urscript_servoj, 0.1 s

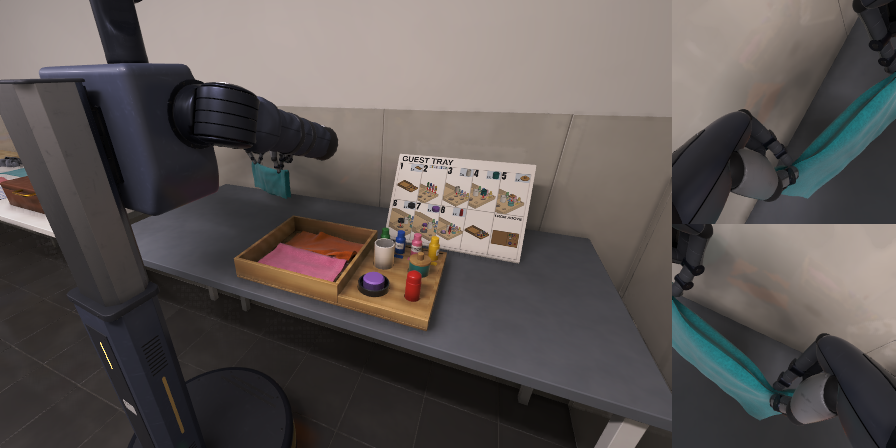R joints 71 4 -79 84 33 -89 82, 585 79 195, 2 6 -100, 99 -12 1, 0, tips 14 35 125, 18 52 126, 7 45 63, -10 43 56, -22 42 50. L joints 67 49 -68 82 79 -55 -1, 642 250 194, -2 -6 -100, -86 51 -1, 0, tips 17 -38 124, 16 -54 124, 6 -45 63, -10 -43 56, -22 -42 51. Torso joints 760. Base. Camera -369 -692 534, 79 44 -43, 48 -88 -2
servoj([1.2394, 0.0749, -1.3780, 1.4594, 0.5763, -1.5462, 1.4362]) # right
rq_move(255) # right
set_thumb([0.014, 0.035, 0.125]) # right
set_index([0.018, 0.052, 0.126]) # right
set_middle([0.007, 0.045, 0.063]) # right
set_ring([-0.010, 0.043, 0.056]) # right
set_little([-0.022, 0.042, 0.050]) # right
servoj([1.1711, 0.8614, -1.1815, 1.4335, 1.3798, -0.9527, -0.0261]) # left
rq_move(255) # left
set_thumb([0.017, -0.038, 0.124]) # left
set_index([0.016, -0.054, 0.124]) # left
set_middle([0.006, -0.045, 0.063]) # left
set_ring([-0.010, -0.043, 0.056]) # left
set_little([-0.022, -0.042, 0.051]) # left
set_torso([0.760])
set_base([0.000, 0.000, 0.0000])

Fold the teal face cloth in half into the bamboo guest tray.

set_thumb([0.017, 0.055, 0.117]) # right
set_index([0.020, 0.031, 0.117]) # right
set_little([-0.021, 0.041, 0.051]) # right
set_thumb([0.017, -0.053, 0.118]) # left
set_index([0.019, -0.041, 0.119]) # left
set_little([-0.021, -0.042, 0.051]) # left
set_base([0.000, 0.000, -0.0004])
